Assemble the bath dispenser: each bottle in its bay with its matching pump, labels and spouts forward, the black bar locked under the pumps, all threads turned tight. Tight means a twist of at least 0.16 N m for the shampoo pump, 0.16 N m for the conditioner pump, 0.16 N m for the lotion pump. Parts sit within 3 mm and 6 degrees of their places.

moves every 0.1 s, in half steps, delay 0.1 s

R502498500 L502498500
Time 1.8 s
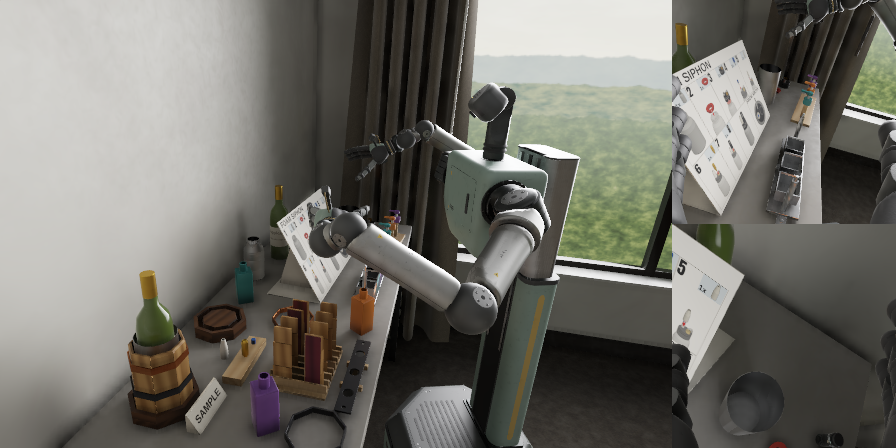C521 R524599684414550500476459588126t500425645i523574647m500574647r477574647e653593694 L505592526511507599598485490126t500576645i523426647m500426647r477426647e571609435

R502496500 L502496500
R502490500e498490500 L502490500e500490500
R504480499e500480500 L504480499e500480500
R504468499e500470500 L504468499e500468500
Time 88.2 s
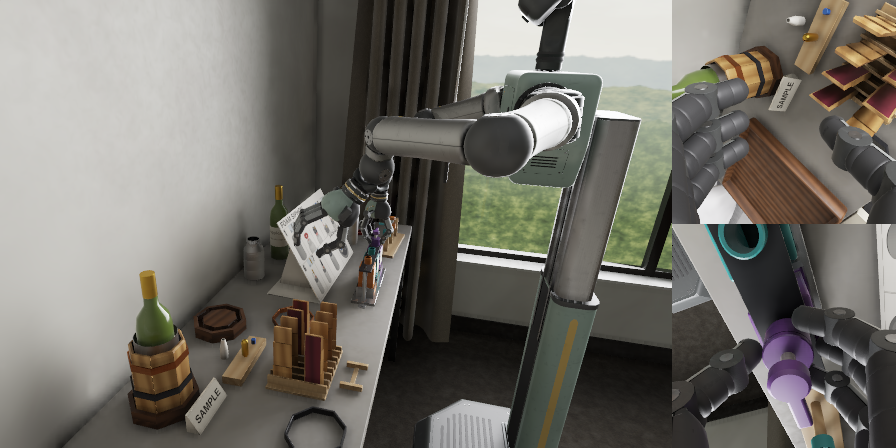C521 R543647611500600500412500548039t500475645i523516644m500531647r477519646e588549661 L489596484438578498577562512048t500534645i523468647m500468647r477468647e565526419

Ri500507501m500499499
R501486502r500503500
R499464506m500497499e494474506
R499448506498496501500m500497500r500501500e489450509
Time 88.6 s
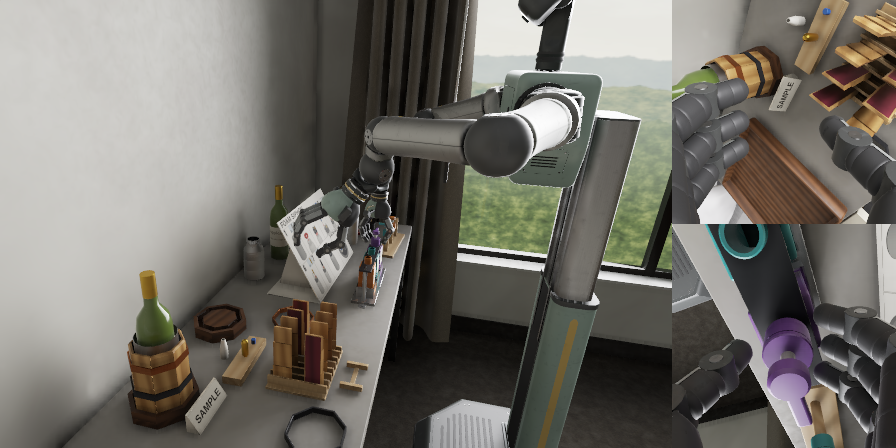C521 R543646611500600500412500548046t500469645i523528646m500532646r477528647e588549662 L489596484438578498577562512048t500534645i523468647m500468647r477468647e566526419

R499444503498486501500e488444508
R501454502500458500500e484442501
R503476501502422499500e486456497
R503492501500398500500e489472495
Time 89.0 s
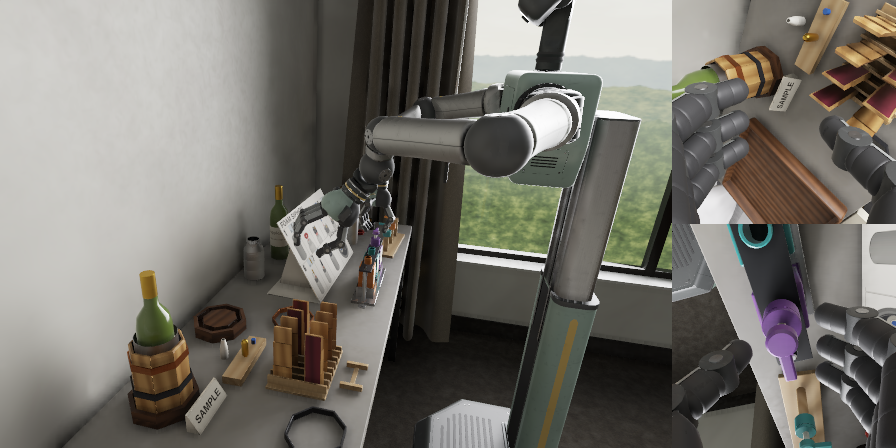C521 R543636611500600500406500534043t500469645i523529646m500530646r477529646e587537664 L489596484438578498577562512048t500534645i523468647m500468647r477468647e566526419

R503500501500390500500e492480496
R501500502500388500500
R503498501502386499500
R503498501502388499500
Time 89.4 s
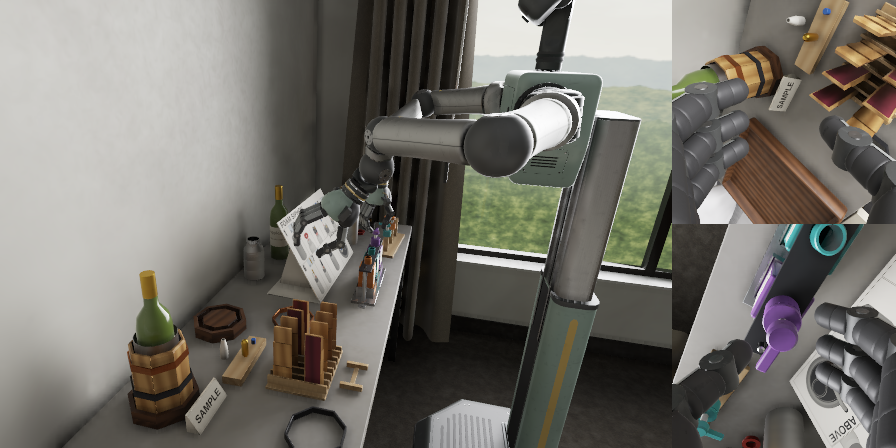C521 R543635611500600500410500457043t500469645i523529646m500530646r477529646e585532663 L489596484438578498577562512048t500534645i523468647m500468647r477468647e565526419

R503500501500388500500
R501498502500388500500
R503498501501388502500
R503498501501388502500
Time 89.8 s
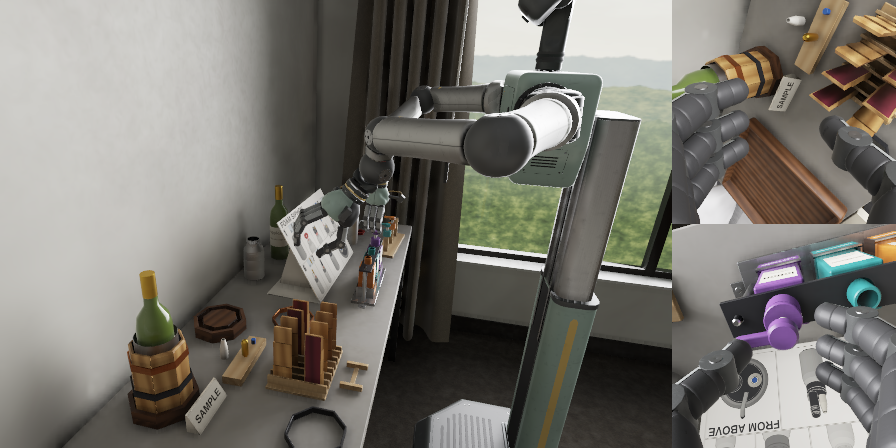C521 R543635611500600500472500404043t500469645i523529646m500530646r477529646e584529662 L489596484438578498577562512048t500534645i523468647m500468647r477468647e566526419

R501498502500388500500e488474489
R504498502502388499500
R503498501503388501500
R502500499500386500500
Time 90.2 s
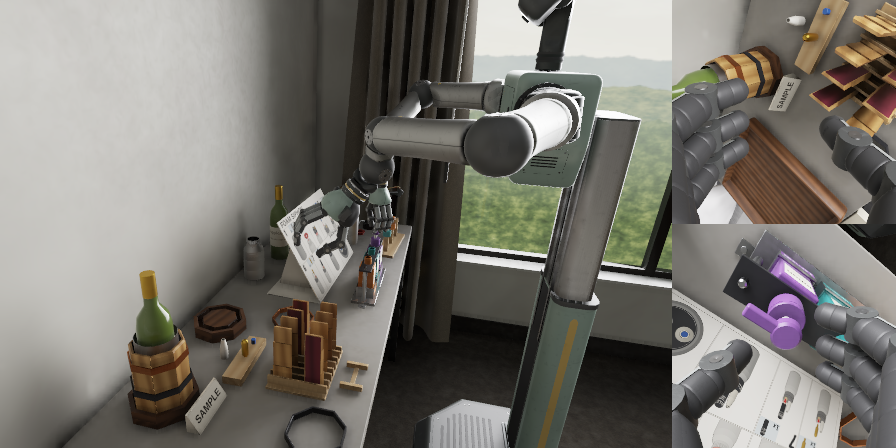C521 R543635611500600500552500414043t500469645i523529646m500530646r477529646e582524661 L489596484438578498577562512048t500534645i523468647m500468647r477468647e566526419

R501500502500386500500
R501504502501404502500e489478488
R503518501500432500500
R501534502500462500500e494532494
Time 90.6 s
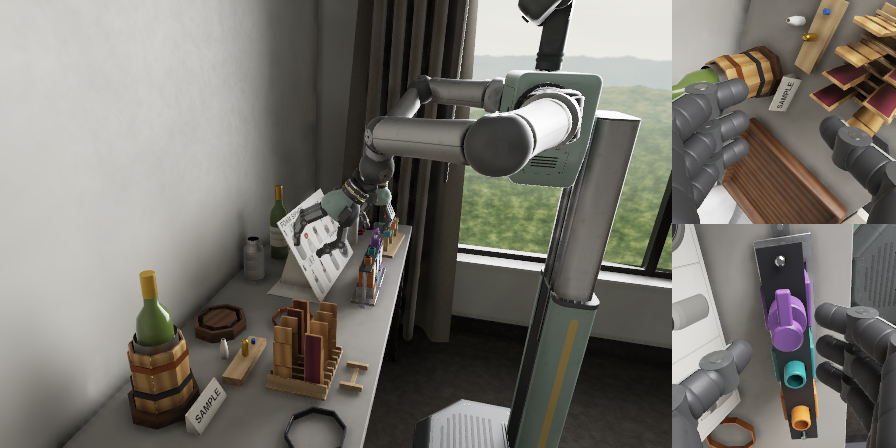C521 R543636611500600500598500478043t500469645i523529646m500530646r477529646e580519659 L489596484438578498577562512048t500534645i523468647m500468647r477468647e566526419

R501554502500484500500e498558497
R499550503t500503500i500497500m500497500r500497500
R497532502t500507500i500494500m500493500r500493500
R498512501t500510500i500491500m500490500r500490500
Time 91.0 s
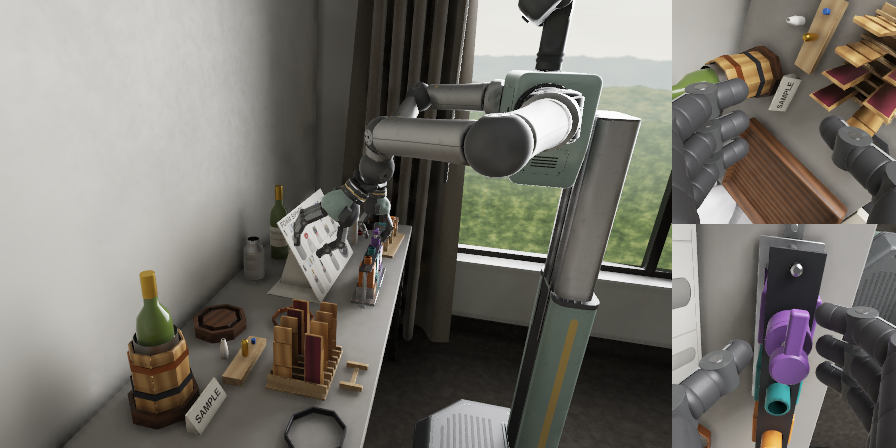C521 R542645611500600499600500495043t500469645i523528646m500529646r477529646e579527657 L489596484438578498577562512048t500534645i523468647m500468647r477468647e566526419

R502502499m500492500r500493500
Rt500502499i500501500m500499500r500501500
Rt500505497i500501499m500497498r500501499
Rt500511495i500498498m500494497r500497498
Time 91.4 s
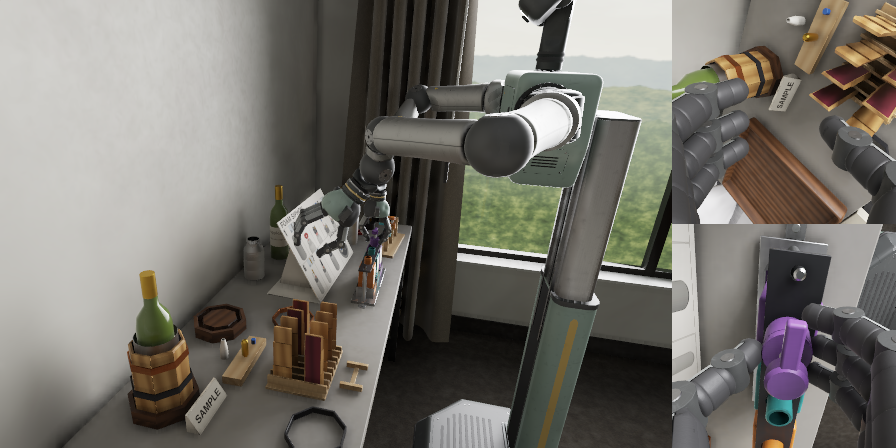C521 R542647611500600499600500495031t500477645i523521646m500525647r477521646e579528657 L489596484438578498577562512048t500534645i523468647m500468647r477468647e566526419

R501500502500524500500i500496498m500492497
R504500502500568500500t500513496i500493499m500489498r500493499
R507500503499598503500t500510497m500487497r500495499
R507500503499608503500t500510497i500495500m500485497r500496499e511524509
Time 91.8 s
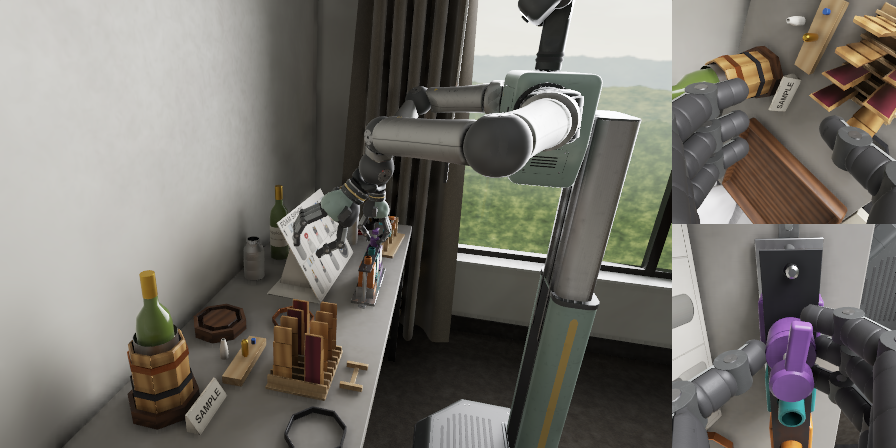C521 R542647611500600500596500473029t500481643i523519644m500527646r477518645e580530658 L489597484438578498577562512048t500534645i523468647m500468647r477468647e565526419

R507500503498610501500m500484496r500497499
R506500501498610501500t500510497i500497500m500483497
R504500502500608500500r500498500
R503500501500610500500r500498500e504522499
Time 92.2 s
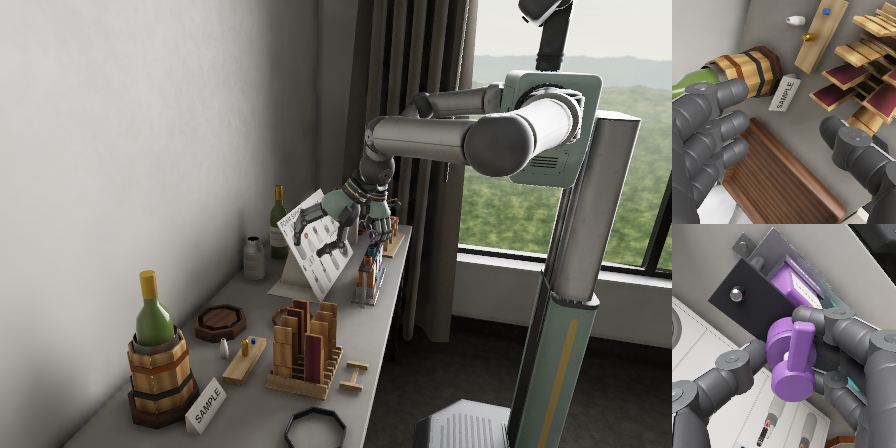C521 R543647612499600500547500412028t500481643i523514644m500526647r477514644e583536660 L489596484438578498577562512048t500534645i523468647m500468647r477468647e566526419

R504502499498612501500t500512496
R504502499499610503500
R504502499500610500500
R502502499500608500500t500513496i500499500m500482495r500498500e505524497
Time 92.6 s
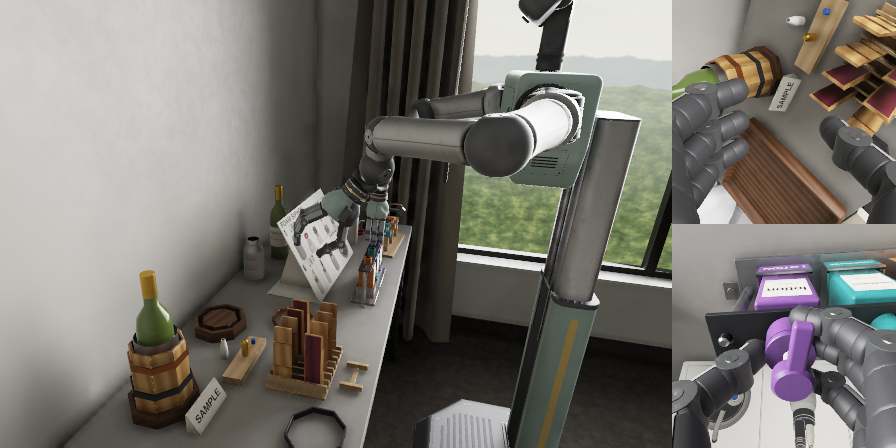C521 R543647612499600500468500405028t500481643i523513644m500526647r477513644e585541661 L489596484438578498577562512048t500534645i523468647m500468647r477468647e565526419

R502502499498610501500
R502502499498612501500e505522497
R502502499500610500500
R502502499500610500500
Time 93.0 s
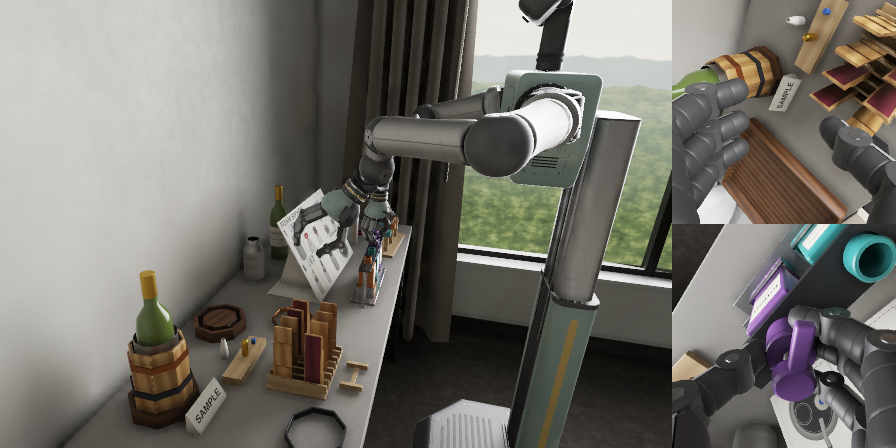C521 R543647611500600500409500458027t500481644i523512644m500526647r477512644e587546662 L489596484438578498577562512048t500534645i523468647m500468647r477468647e565526419

R502502499501610502500t500506498m500491498r500499500e504520495
R500502500501608502500t500500499m500499500r500501500
R500502500498586501500t500499500i500501500m500501500
R500502500498544501500
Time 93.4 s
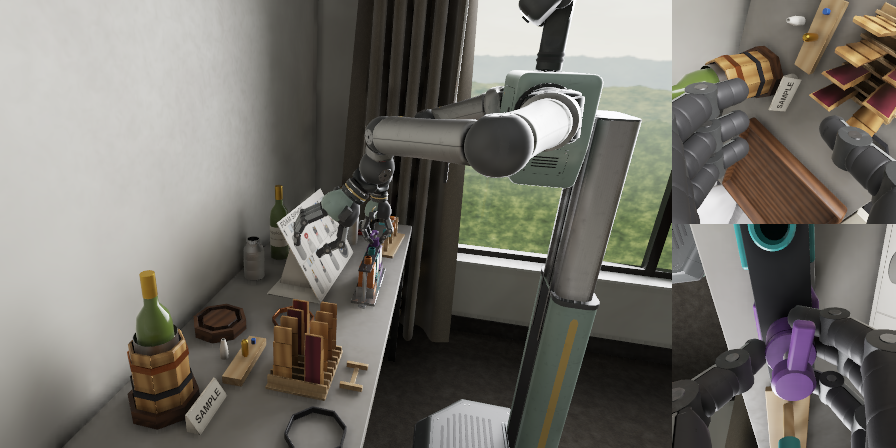C521 R543647611500600501407500537029t500480644i523512644m500527647r477512644e589550661 L489596484438578498577562512048t500534645i523468647m500468647r477468647e565526419

Rt500499500i500502500m500501500r500502500
Ri500502500m500501500r500502500
Rt500496500i500506501m500505500r500506501
Rt500490500i500514501m500507499r500513501
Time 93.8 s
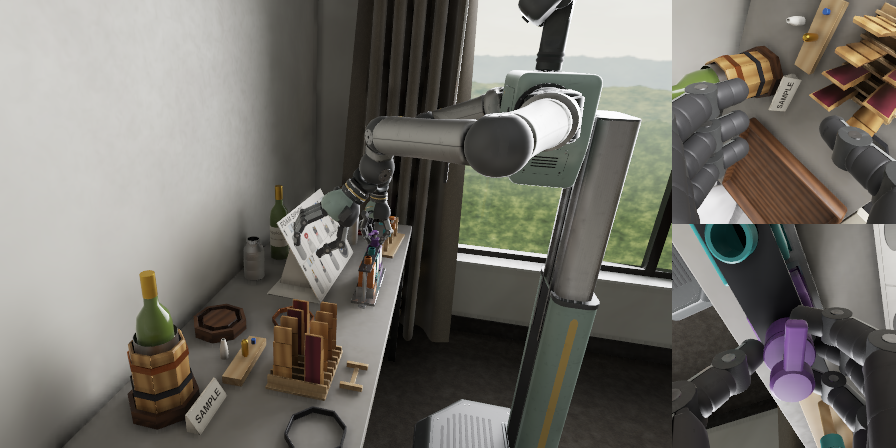C521 R543648611500600500416500554032t500478644i523513644m500528648r477514644e589552661 L489596484438578498577562512048t500534645i523468647m500468647r477468647e565526419

Rt500488501i500514502m500505500r500513502
Rt500492500m500501499r500510501
Rt500497501i500506501m500498500r500506501
R501482502e491478501
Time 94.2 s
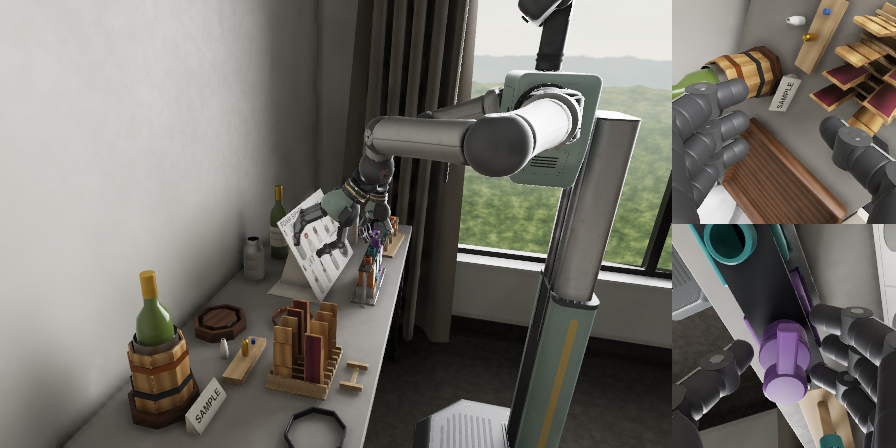C521 R543648611500600500416500554047t500469645i523527646m500533647r477526646e589552661 L489596484438578498577562512048t500534645i523468647m500468647r477468647e565526419

R499460503m500497499e484454506
R498444504500494500500m500498500e486448507
R501442502500486500500e488446508
R501458502500458500500e485440503
